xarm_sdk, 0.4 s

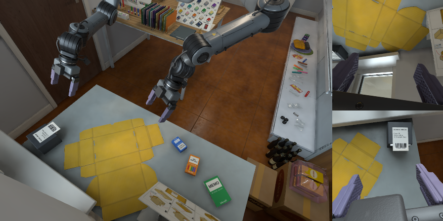R 724 -169 1126, 48 -15 -86, -1 -98 17, 94. L 624 261 1147, 44 -23 -87, 47 88 0, 94. Base. Camera 994 484 1705, -55 -26 -79, -50 86 6
right.set_servo_cartesian([723.7, -169.4, 1126.1, 168.7, -28.2, 5.1])
right.set_gripper_position(850)
left.set_servo_cartesian([623.7, 261.3, 1146.6, 179.7, 29.9, 151.7])
left.set_gripper_position(850)
base.move(0.0, 0.0, 0.0)

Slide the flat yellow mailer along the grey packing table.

right.set_servo_cartesian([777.6, -107.7, 1158.1, 168.5, -43.8, 11.3])
left.set_servo_cartesian([623.7, 261.2, 1146.4, 179.7, 29.9, 151.8])
base.move(0.0, -0.1, 0.0)
